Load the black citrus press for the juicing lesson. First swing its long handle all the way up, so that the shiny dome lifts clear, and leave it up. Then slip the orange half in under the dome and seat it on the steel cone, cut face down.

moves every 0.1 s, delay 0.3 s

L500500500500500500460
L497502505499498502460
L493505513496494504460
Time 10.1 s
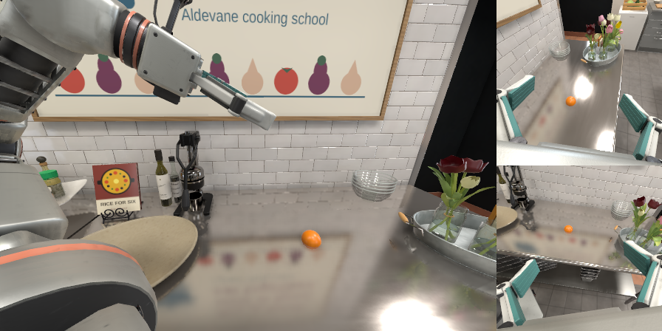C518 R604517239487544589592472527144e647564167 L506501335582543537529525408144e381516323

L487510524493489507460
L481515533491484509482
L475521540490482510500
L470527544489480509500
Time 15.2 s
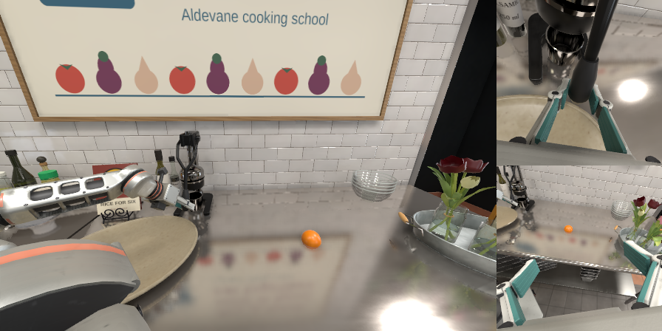C518 R604517239487544589592472527144e647564167 L436598406527572564595487473035e361549302

L501478472489498499500
L501466460485496499500e499491494
L502456454484495499500e500488495
L501448453484494500500e502486500
L501443456486494500500
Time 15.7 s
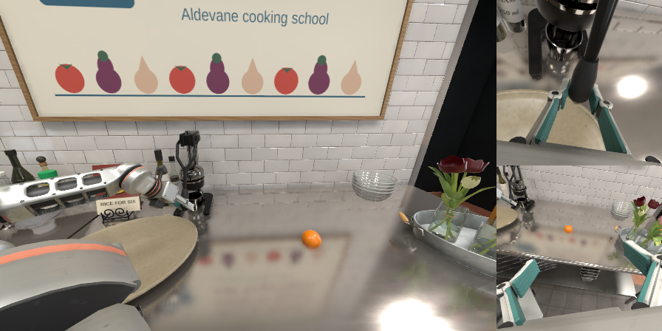C518 R604517239487544589592472527144e647564166 L436594400527577557596485475035e361547301

L501439460489493500500
L501437465493492500500
L500435470498491500500
L500434475504491500500e504483502
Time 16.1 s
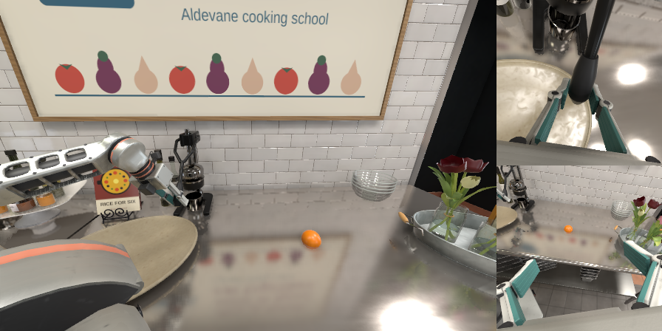C518 R604517239488544589592472527144e647563166 L437577385524587544597481484035e362541301

L499432480509490500500e504483501
L499430485514490500500
L499429491518490501500
L498428496521491501500
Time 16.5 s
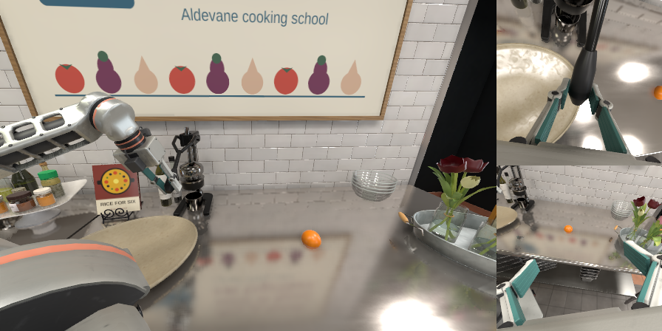C518 R604517239488544589592472527144e647564166 L438556375520588544598481494035e363535302

L498427501522491501500
L498427507523492501500
L498427512523492501500
L497428518522492502500
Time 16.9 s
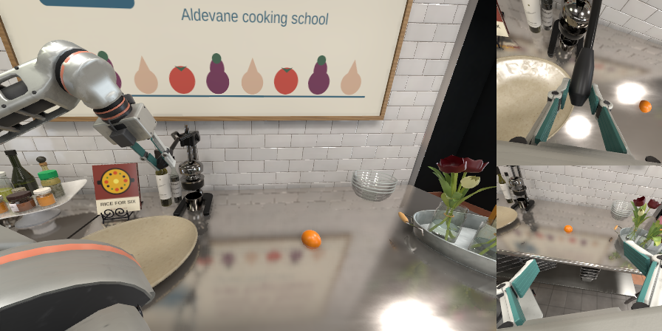C518 R604517239488544589592472527144e647563167 L438533372512578562599483502035e365526300

L497429524521492503500e513469496
L496431529521493503500e515471500
L496434534520494504500
L496437539520494505500
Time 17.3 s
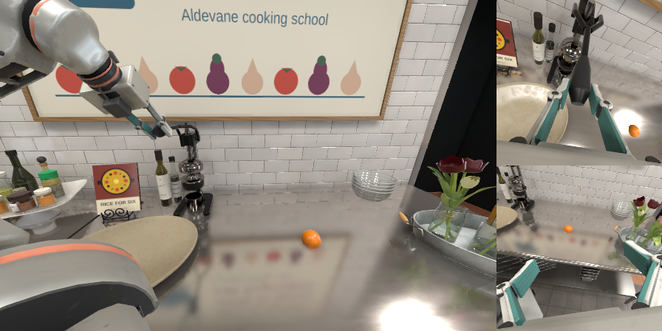C518 R604517239488544589592472526144e647564167 L438510375504561579598484507035e369514297

L496440543519495505500
L496443548519495506500
L496446551518496506500
L495450554517496506500
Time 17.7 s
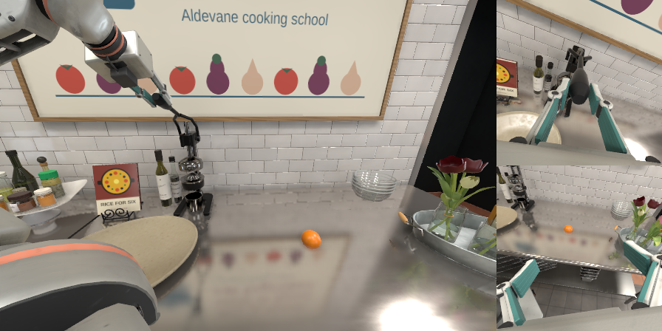C518 R604517239488544589592472527144e647564167 L437491384497545589599486510035e374507298

L496454557517497506500
L496458560516497506500
L496463561515498506500
L496468563513499506500
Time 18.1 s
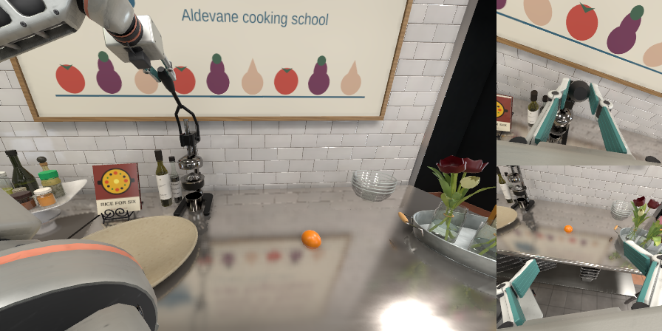C518 R604517239488544589592472527144e647564167 L436471402490525596599490513036e382499304

L496472564512500506500
L496477565511500506500
L497482566510501505500
L497488566509501505500
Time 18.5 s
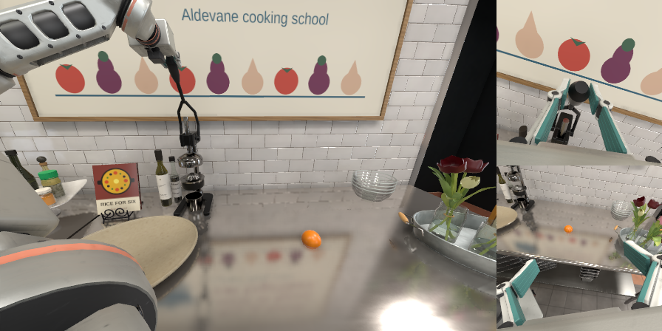C518 R604517239488544589592472527144e647564166 L435459423487509599599494514036e389498314

L497492567508502504500
L498496563507502504500
L498500557506502503500
L499501546505501502500
